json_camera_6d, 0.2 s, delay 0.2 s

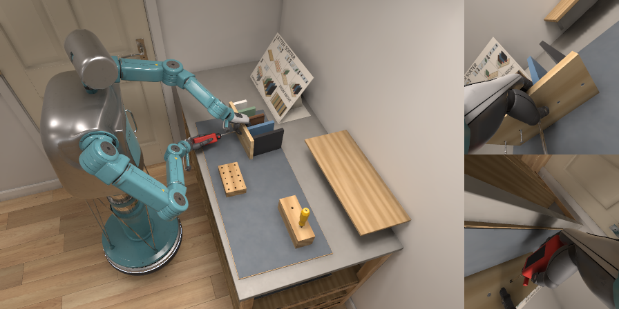R -111 -71 1540, 91 -27 30, -37 -28 88, 35, tips 8 20 123, 22 69 125, 4 73 126. L 45 -104 1544, 3 60 80, -90 36 -24, 8, tips 15 -42 121, 23 -65 127, 11 -67 127. Base. Camera 1219, 0 -63 -78
{"right": {"position": [-0.111, -0.071, 1.540], "rotation": [0.154, 0.919, 0.362, -0.375, -0.284, 0.882], "gripper": 0.035, "thumb": [0.008, 0.020, 0.123], "index": [0.022, 0.069, 0.125], "middle": [0.004, 0.073, 0.126]}, "left": {"position": [0.045, -0.104, 1.544], "rotation": [0.433, 0.714, -0.550, -0.901, 0.362, -0.239], "gripper": 0.008, "thumb": [0.015, -0.042, 0.121], "index": [0.023, -0.065, 0.127], "middle": [0.011, -0.067, 0.127]}, "base": [0.000, 0.000, 0.000]}

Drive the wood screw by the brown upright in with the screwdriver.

{"right": {"position": [-0.097, -0.073, 1.540], "rotation": [0.148, 0.918, 0.368, -0.375, -0.292, 0.880], "gripper": 0.021, "thumb": [0.018, 0.055, 0.112], "index": [0.021, 0.047, 0.117], "middle": [0.004, 0.058, 0.121]}, "left": {"position": [0.036, -0.087, 1.554], "rotation": [0.417, 0.723, -0.550, -0.909, 0.323, -0.263], "gripper": 0.000, "thumb": [0.023, -0.081, 0.094], "index": [0.019, -0.026, 0.105], "middle": [0.005, -0.041, 0.115]}, "base": [0.000, 0.000, 0.000]}
